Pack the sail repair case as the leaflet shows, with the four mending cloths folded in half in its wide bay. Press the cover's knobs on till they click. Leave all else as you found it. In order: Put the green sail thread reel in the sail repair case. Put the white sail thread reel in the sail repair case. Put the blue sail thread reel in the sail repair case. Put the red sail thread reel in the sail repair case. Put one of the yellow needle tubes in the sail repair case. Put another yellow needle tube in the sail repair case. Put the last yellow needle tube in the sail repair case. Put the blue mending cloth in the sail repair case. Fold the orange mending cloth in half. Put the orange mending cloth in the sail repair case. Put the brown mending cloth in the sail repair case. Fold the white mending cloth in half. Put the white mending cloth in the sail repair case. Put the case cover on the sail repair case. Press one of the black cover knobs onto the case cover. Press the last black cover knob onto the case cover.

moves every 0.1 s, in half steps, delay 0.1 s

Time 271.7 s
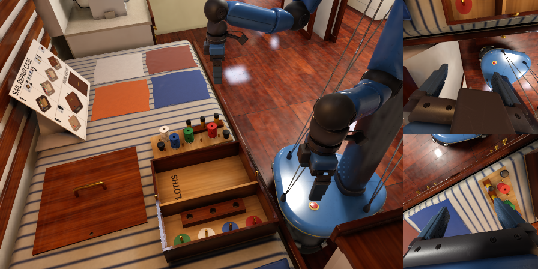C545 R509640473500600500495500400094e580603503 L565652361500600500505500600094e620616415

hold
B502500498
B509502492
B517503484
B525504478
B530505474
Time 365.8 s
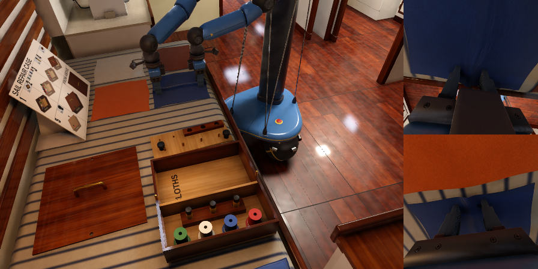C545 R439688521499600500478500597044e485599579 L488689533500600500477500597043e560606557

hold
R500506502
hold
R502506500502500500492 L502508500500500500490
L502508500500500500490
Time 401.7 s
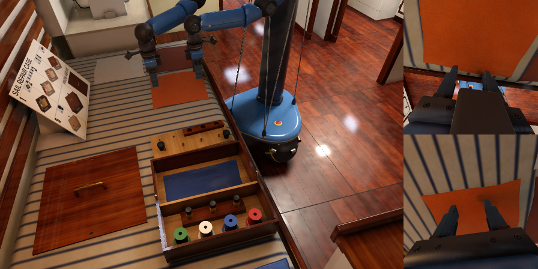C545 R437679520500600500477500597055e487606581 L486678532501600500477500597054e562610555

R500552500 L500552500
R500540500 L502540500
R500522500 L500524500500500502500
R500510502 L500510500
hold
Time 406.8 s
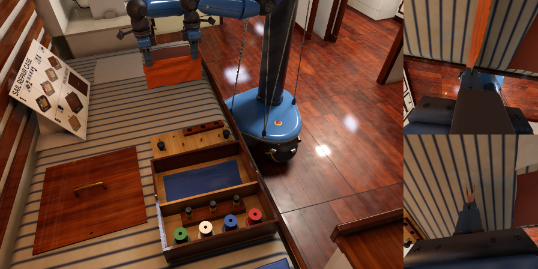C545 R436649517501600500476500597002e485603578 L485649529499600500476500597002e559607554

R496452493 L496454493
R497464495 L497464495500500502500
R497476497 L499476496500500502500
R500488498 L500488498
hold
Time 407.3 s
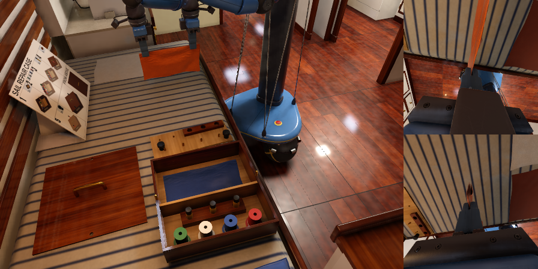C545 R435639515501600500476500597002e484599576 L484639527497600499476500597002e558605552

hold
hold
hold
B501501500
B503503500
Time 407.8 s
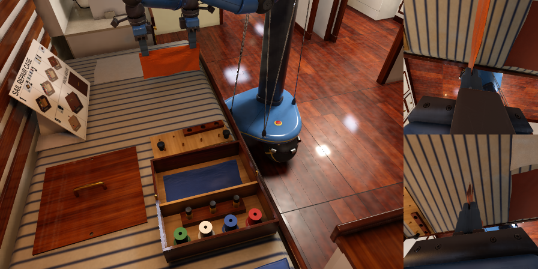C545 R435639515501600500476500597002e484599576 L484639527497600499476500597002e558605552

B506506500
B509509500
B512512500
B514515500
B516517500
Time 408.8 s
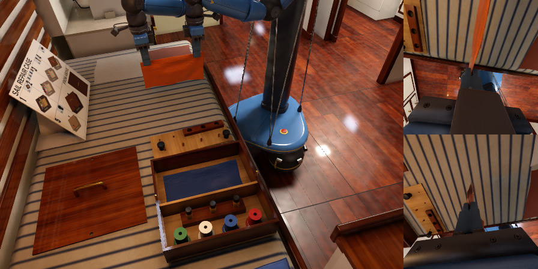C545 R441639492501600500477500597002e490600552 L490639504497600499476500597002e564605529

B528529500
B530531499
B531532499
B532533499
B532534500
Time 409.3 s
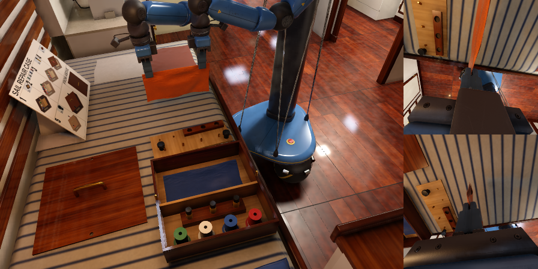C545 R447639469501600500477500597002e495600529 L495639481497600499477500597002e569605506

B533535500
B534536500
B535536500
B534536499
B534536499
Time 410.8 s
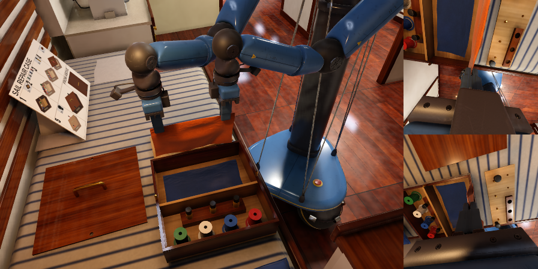C545 R465639396501600500477500597002e514600456 L514639408497600499477500597002e588605432

B521522500
B518519499
B516517499
L501498504 B514515500
B512512500
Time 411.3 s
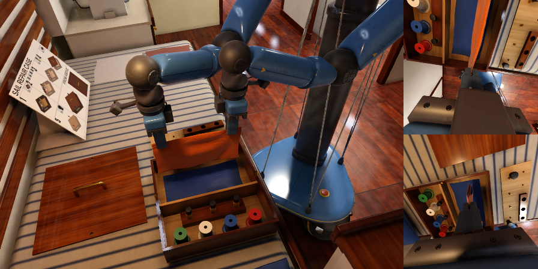C545 R468639383501600500477500597002e517600443 L517639394497600499477500597002e591605419

B509509500
B506506500
B503504500
hold
hold
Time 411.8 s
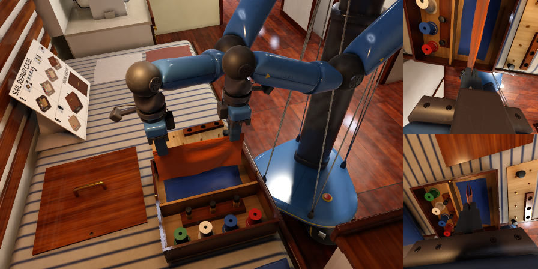C545 R469639379501600500477500597002e518600439 L518639390497600499477500597002e592605414

hold
hold
hold
hold
hold
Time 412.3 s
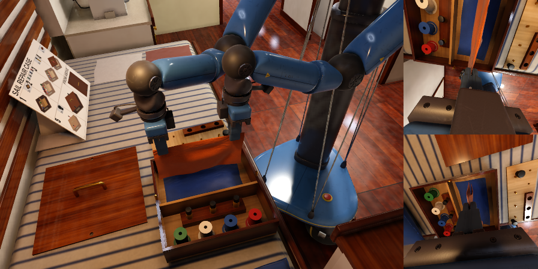C545 R469639379501600500477500597002e518600439 L518639390497600499477500597002e592605415

hold
hold
hold
hold
R502502491 L502502493
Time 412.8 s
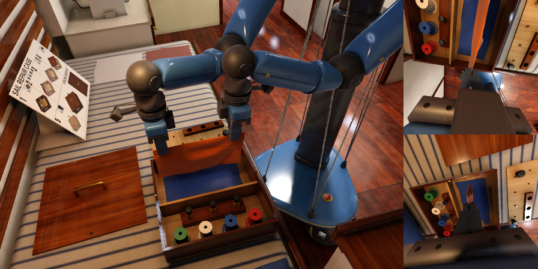C545 R469639379501600500477500597002e518600439 L518639390497600499477500597002e592605415

R506506482 L504506484
R508512473500498500500 L508512475500498498500
R508518467 L509516469
R510522465500498500500 L508520467500498498500
R508526467500498502500 L509526471501498498500
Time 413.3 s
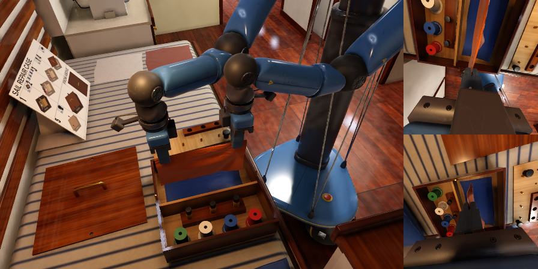C545 R471643371501600500476500597002e519595434 L520643384498600499476500597002e593605412

R507528471499498502500 L508528473
R508532475 L506530476500498500500
R507534478499498502500 L505534480500498498500
R504536483 L506538482
R502538491 L504538491500500498500
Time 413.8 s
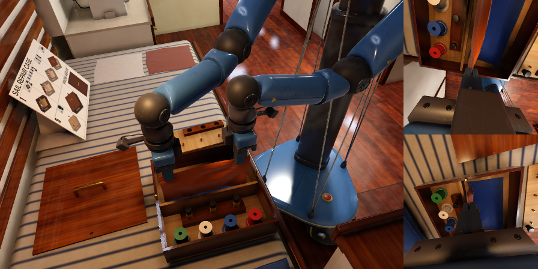C545 R473652365500600500475500597002e519591430 L522652377500600500475500597002e594605409

R499538502 L500538502
R496534516 L496536516
R494530526498500500500 L494532526
R493528531496500501500 L494528532498500499500
R492528533 L492526533496500499500
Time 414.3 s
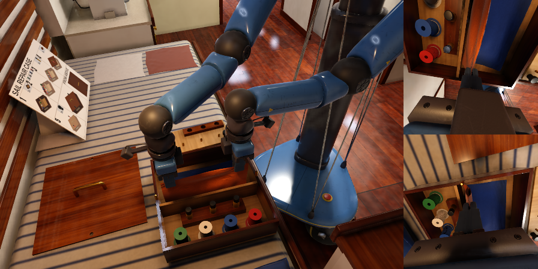C545 R472662369499600498475501597002e520596434 L521662382501600499475501597002e594606411

R491528531498500499500 L491526531
R493528531496500499500 L493528531496500499500
R493528531 L493528531
R493528531496500499500 L493528531496500499500
R491528529 L493528529
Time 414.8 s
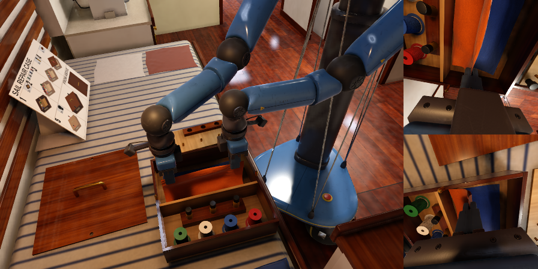C545 R470670377500600495475505597002e521604442 L518670390502600495475505597002e593607416

R493530531496500499500 L493528529496500499500
R493528529 L491528531496500499500
R493528529496500499500 L493528531496500499500
R493528529496500499500 L493528529
R493530531496500499500 L494530526496500499500
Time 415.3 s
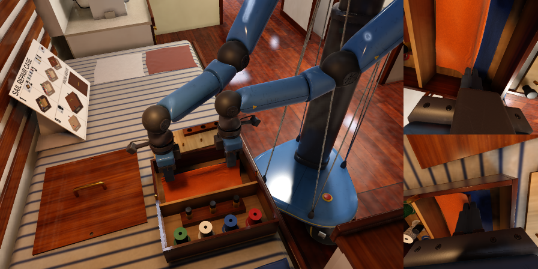C545 R467678386501600492475509596002e521609448 L516678398503600492475508596002e591606420

R494528524 L494528526
R495526522498500499500 L496526524498500500500
R496518516 L496518516498500500500
R499512511498500500500 L497512511
R499506506
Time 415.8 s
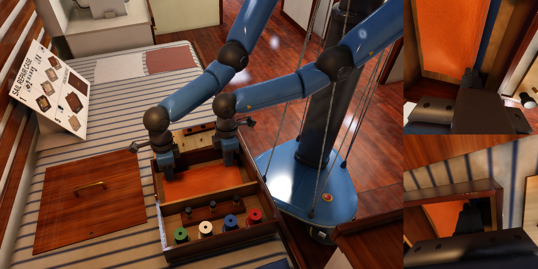C545 R466684391502599489475511596002e521612452 L515684404504599490475511596002e588604423

hold
hold
hold
R500500500500500500512 L500500500500500500512
hold
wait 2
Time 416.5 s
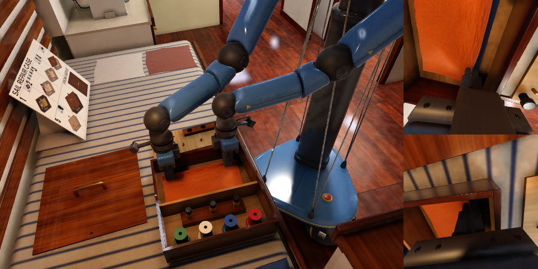C545 R466684391502599489475511596014e522612452 L515684404504599490475511596014e588604423

hold
hold
R500494502 L500496502
R499486506 L499488506
R498476509 L500476508
R498464507502500500500 L500462508
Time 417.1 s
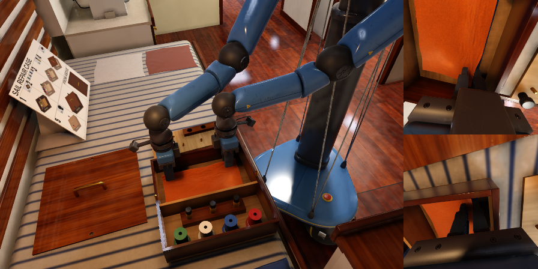C545 R466683392502599489475511596014e522613454 L515683404504599490475511596014e589605424

R499456502506500501503 L499456504504500499503
R501454498507500502500 L500456498506500501500
R502458491507500502506 L501458489507500502506
R504460484506500501500 L506460484507500502500
R507460478506500501509 L507462478506500501512
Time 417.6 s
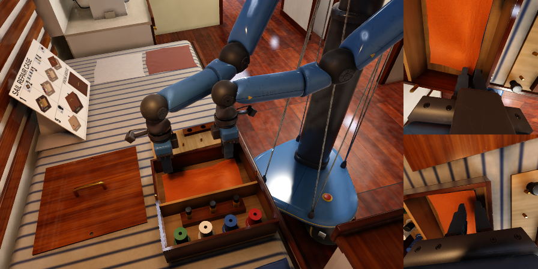C545 R466671391500600494475506597020e522611451 L515671404502600494475506597020e592607422

R510466475506500501500 L508466475504500501500
R514470474504500501512 L514468472504500501512
R522474472504500501500 L520474472504500501500
R524476471504500501509 L524478473502500501509
R525482475 L525484475502500501500
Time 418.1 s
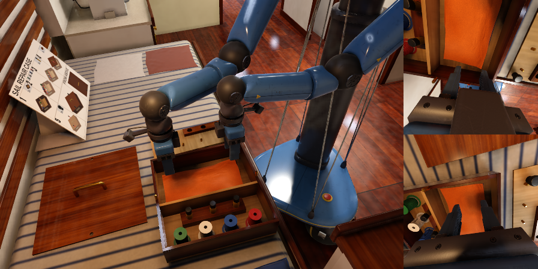C545 R470663384500600498475501597048e522608445 L519663397501600498475502597048e596610418

R520488481502500500504 L521490478502500501504
R515492484 L515494486
R510496491 L508496492
hold
hold
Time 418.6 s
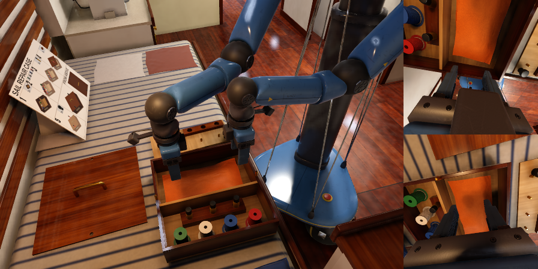C545 R474660380500600500475500597054e524607443 L523660392500600500475500597054e598612417

hold
L500498500
hold
L500498500
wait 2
B499499500
B498498500
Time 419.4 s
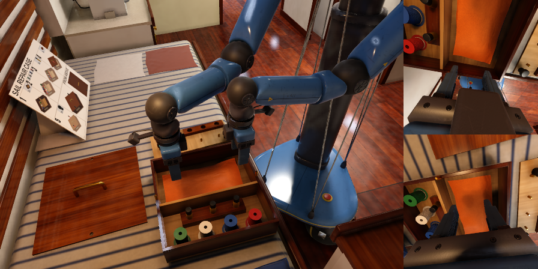C545 R474660380500600500475500597054e524607443 L523660392500600500475500597054e598611417

B496495500
L500498502 B493493500
B491490500
B489488500
B487485500
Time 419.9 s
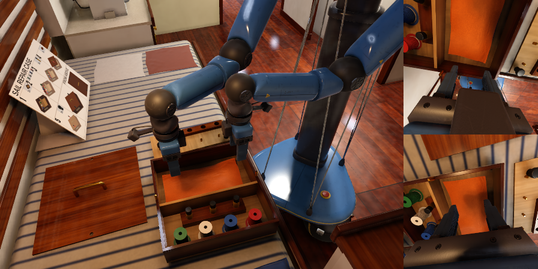C545 R473660385500600500475500597054e522607448 L521660398500600500475500597054e597611423

B485484500
B483482500
B481479500
B479476500
B477475500
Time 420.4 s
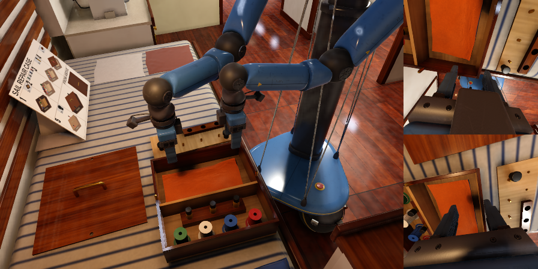C545 R469660399500600500475500597054e518607462 L517660412500600500475500597054e593611437

B475473500
B474471500
B472470500
B471468500
B469466500
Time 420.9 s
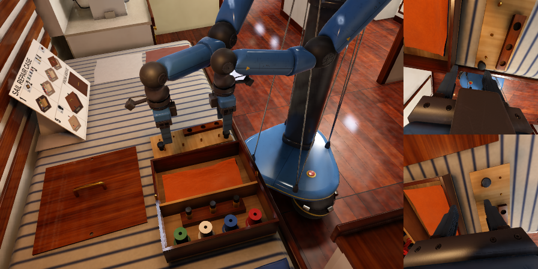C545 R463660421500600500475500597054e513607484 L512660433500600500475500597054e587611458

B468465500
B467464500
B466462500
B464461500
B463461500
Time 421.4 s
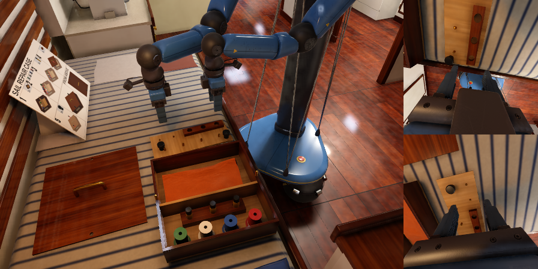C545 R456660447500600500475500597054e505607510 L504660460500600500475500597054e580611485

B463460500
B463459500
B462458500
B462458500
B462458500
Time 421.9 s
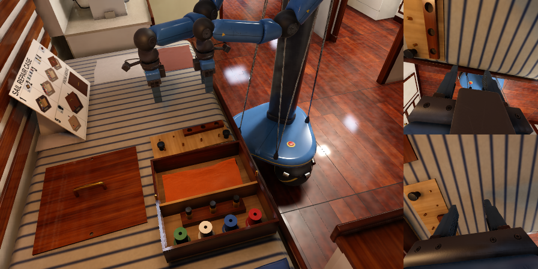C545 R448660477500600500475500597054e497607540 L496660490500600500475500597054e572611514

B462458500
B461458500
B462459500
B462459500
B463459500
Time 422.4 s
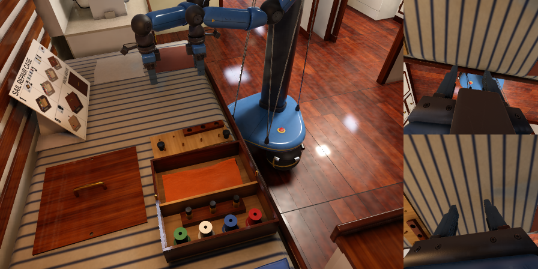C545 R440660507500600500475500597054e489607570 L488660520500600499475501597054e564611544

B463459500
B464460500
B465461500
B466463500
B466464500
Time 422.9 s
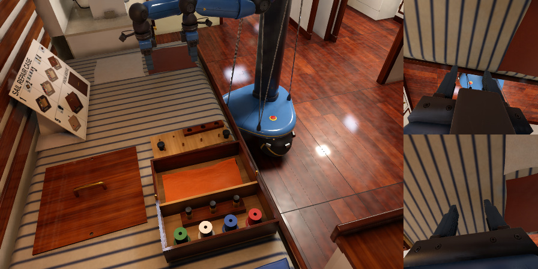C545 R432660536500600500475500597054e482607598 L481660548500600499475501597054e556611573

B467465500
B469466500
B471468500
B473469500
B474471500
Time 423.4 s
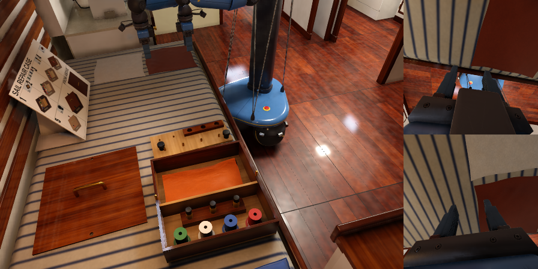C545 R426660560500600500475500597054e475607622 L474660572500600499475501597054e550611597

B475473500
B477475500
B479477500
B481479500
B482481500
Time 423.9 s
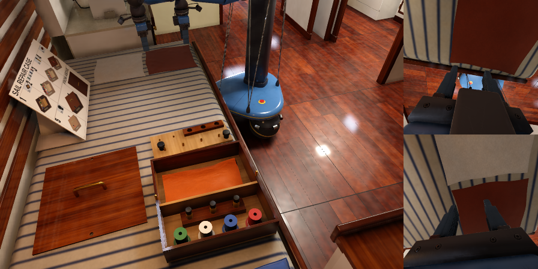C545 R421660577500600500475500597054e470607640 L469660590500600499475501597054e545611614

B485483500
B487486500
B489488500
B491490500
B493492500
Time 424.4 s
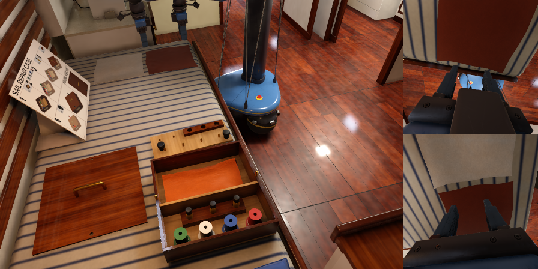C545 R418660587500600500475500597054e468607650 L467660600500600499475501597054e542611624

B496495500
hold
hold
hold
hold
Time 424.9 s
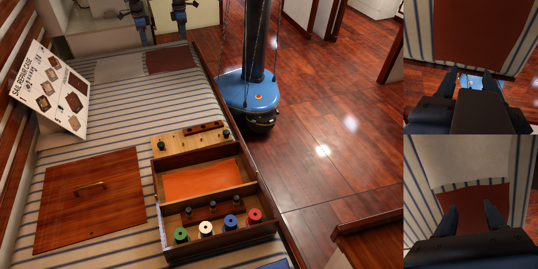C545 R418660589500600500475500597054e467607652 L466660601500600500475500597054e542611626

hold
hold
R503512503 L504512501
R507528504500502500500 L508528500500502500500
R510546506 L510546500
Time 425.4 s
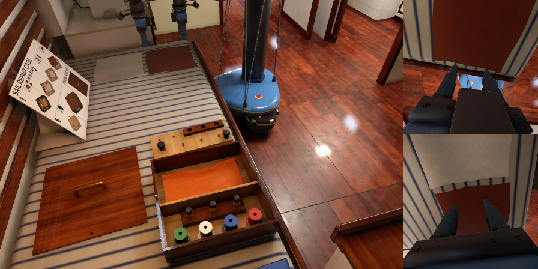C545 R418663589500600500475500597054e468608652 L467663601500600500476501597054e543612626

R510558506500502500500 L511558501500502500500
R510564506500504500500 L511564501500504500500
R505564505 L506564501500504502500
R502564501500502500500 L502564501
R500560500 L500562502
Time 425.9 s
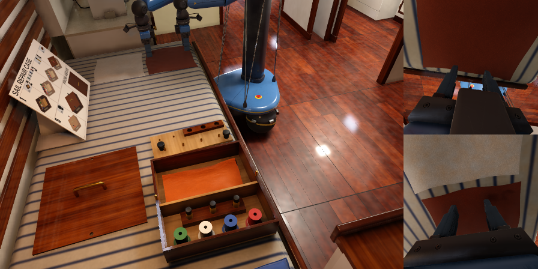C545 R420681590500600500478500598054e468608652 L469681602500600500478500598054e545614626

R500546500 L500546500
R500528502 L500528500
R500510500 L500512500
R500502500
hold
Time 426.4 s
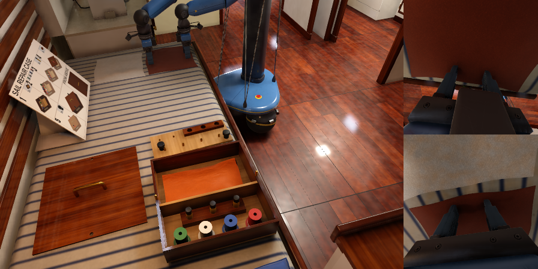C545 R420688590500600500478500598054e467606651 L469688601500600500478500598054e544613626

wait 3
L500500500
hold
hold
L500500500
R500502500 L500502500
R500504502 L500506500
R500506500 L500508500
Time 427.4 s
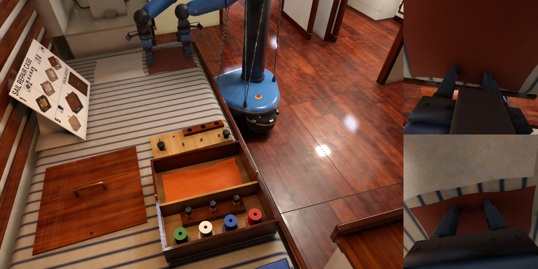C545 R420688590500600500478500598054e467606651 L469688601500600500478500598054e543613626

R500506500 L500506500
R500508500 L500508500
R500508500500500500490 L500508500500500500490
R500508500500500500490 L500508500500500500490
R500508500500500498490 L500506500500500498490
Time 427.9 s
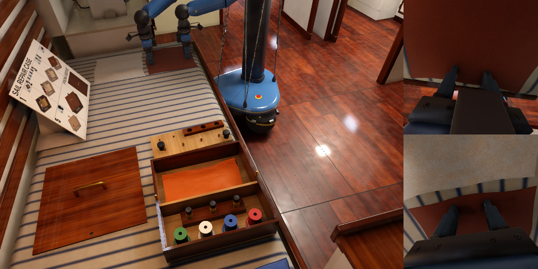C545 R420688590499600500478500598054e467606651 L469689601499600500478500598054e543612626

L500508500
R500508500500500500492 L500508500500500500490
hold
R502506500
hold
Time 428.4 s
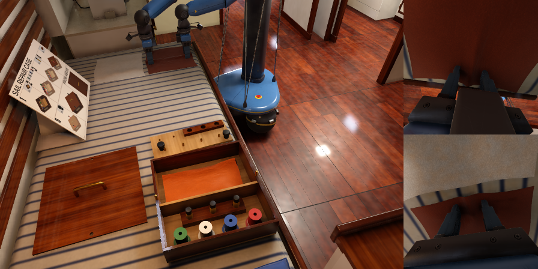C545 R420688590499600499478500598040e467606651 L469689602500600500478500598044e543612626

L502508500500500500507
R502508501
R502508501501500498490 L502508500500500500490
hold
R500506500
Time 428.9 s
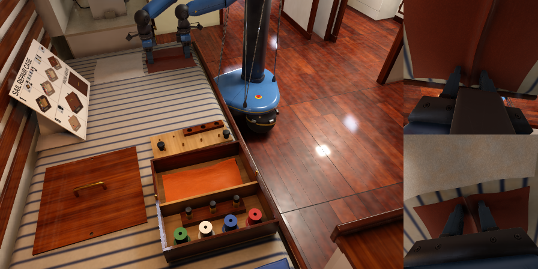C545 R420688590500600500478500598030e467606650 L469689602500600500478500598041e543612626

hold
R500508500
L502508500500500500497
hold
R500506500
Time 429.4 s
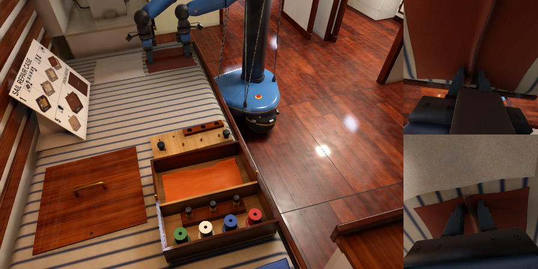C545 R420688590500600500478500598030e467605650 L469689602499600500478500598028e543612626

R500506500500500500490 L502510500500500498490
R500506500500500500490
R500506500500500500490 L502508500500500500497
hold
R500508500
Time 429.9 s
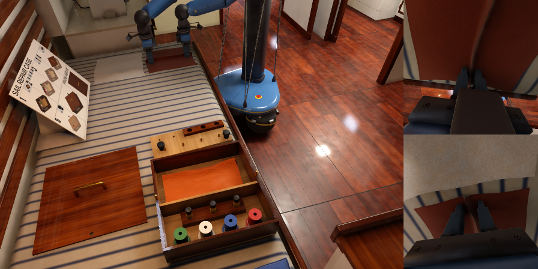C545 R420688590499600500478500598024e467606651 L469689602500600500478500598016e543612626

R500508502501500498497 L502510500
hold
R502506501
R502506501500500500491 L502510500500500498492
R500508502500500500491 L502510500500500500492
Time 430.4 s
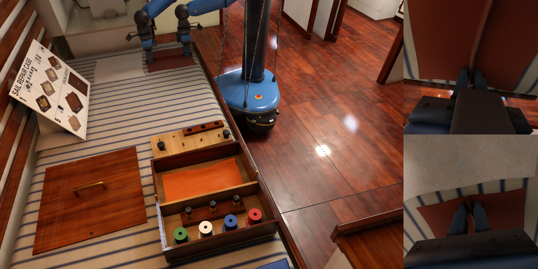C545 R420688590500600500478500598010e467606651 L469689602500600500478500598016e543612626

R500508502500500500495 L502510500500500500492
hold
R500508502501500498500
L502510500500500500495
hold
